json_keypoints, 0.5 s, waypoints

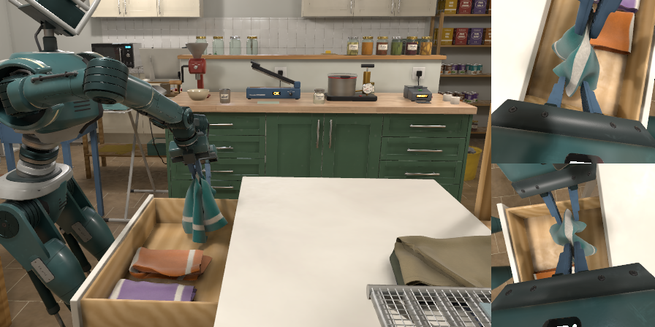R 453 -34 902, 14 40 -90, 98 4 17, 6. L 456 40 846, 14 -52 -84, -99 -3 -14, 30. Base. Camera 664 -1319 1312, -5 96 -28, 100 5 0
{"right": {"points": [436.4, -81.8, 1011.0, 440.3, -34.1, 900.2, 466.3, -33.1, 904.7]}, "left": {"points": [439.5, 103.0, 947.3, 431.2, 39.6, 842.7, 481.1, 41.2, 850.0]}, "base": [0.0, 0.0, 0.000]}

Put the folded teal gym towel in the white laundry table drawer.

{"right": {"points": [436.5, -81.8, 1011.1, 440.7, -34.1, 900.4, 465.7, -33.1, 904.7]}, "left": {"points": [451.4, 124.2, 929.9, 431.7, 31.6, 851.9, 482.1, 33.3, 853.5]}}
